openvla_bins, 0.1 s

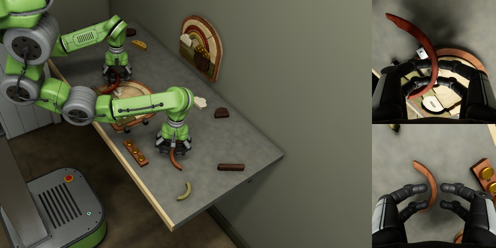R -50 97 1212, -11 69 72, -99 -10 -5, 21, tips 18 -18 131, 18 19 131, -18 18 130, -18 -18 131. L -299 -195 1443, -12 69 72, 98 -3 19, 10, tips 18 13 130, 18 -13 131, -18 -13 131, -18 13 131. Base. Camera 984, 10 -69 -72

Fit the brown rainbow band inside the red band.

128 128 128 128 128 128 42 128 128 128 128 128 128 128 128 128 128 128 128 146 136 124 129 112 111 0 128 128 128 128 128 128 128 128 128 128 128 128 128 128 128
